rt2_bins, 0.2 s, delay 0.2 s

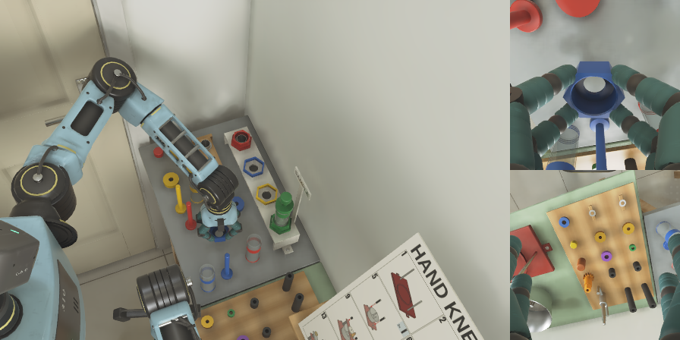R 284 29 282, 0 0 -100, 0 100 0, 112, tips 19 -66 131, 19 66 131, -19 66 131, -19 -66 131. L 382 325 70, 1 -1 -100, 100 6 0, 24, tips 19 19 130, 19 -21 131, -19 -21 131, -19 19 131. Base. Camera 359 -248 1308, 9 51 -85, 100 -8 5

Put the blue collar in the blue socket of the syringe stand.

0 128 128 128 128 128 128 0 128 128 128 128 128 128 128 128 128 128 128 128 144 157 134 127 128 190 234 128 128 128 128 128 128 128 128 128 128 128 128 128 128 128
